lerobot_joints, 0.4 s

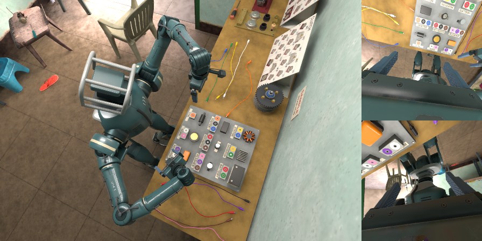R joints 96 46 -90 102 142 -103 84, 315 -147 160, -69 24 -68, -34 -94 1, 110. L joints 159 26 -125 80 147 -106 42, 381 168 406, 0 0 -100, 0 -100 0, 110. Torso joints 330. Base. Camera 555 -267 1231, -22 30 -93, 91 39 -9
{"right_j1.pos": 96.2, "right_j2.pos": 45.7, "right_j3.pos": -89.7, "right_j4.pos": 102.5, "right_j5.pos": 142.2, "right_j6.pos": -102.8, "right_j7.pos": 84.2, "right_grip.pos": 100, "left_j1.pos": 159.0, "left_j2.pos": 26.3, "left_j3.pos": -125.2, "left_j4.pos": 80.3, "left_j5.pos": 146.5, "left_j6.pos": -105.6, "left_j7.pos": 42.3, "left_grip.pos": 100, "t1.pos": 329.9, "forward.pos": 0.0, "left.pos": 0.0, "turn_left.pos": 0.0}

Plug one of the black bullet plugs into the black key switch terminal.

{"right_j1.pos": 92.9, "right_j2.pos": 42.9, "right_j3.pos": -91.3, "right_j4.pos": 101.0, "right_j5.pos": 137.0, "right_j6.pos": -103.6, "right_j7.pos": 77.8, "right_grip.pos": 60, "left_j1.pos": 153.0, "left_j2.pos": 31.9, "left_j3.pos": -121.8, "left_j4.pos": 82.5, "left_j5.pos": 145.6, "left_j6.pos": -106.2, "left_j7.pos": 50.2, "left_grip.pos": 64, "t1.pos": 330.6, "forward.pos": 0.0, "left.pos": 0.1, "turn_left.pos": 0.0}
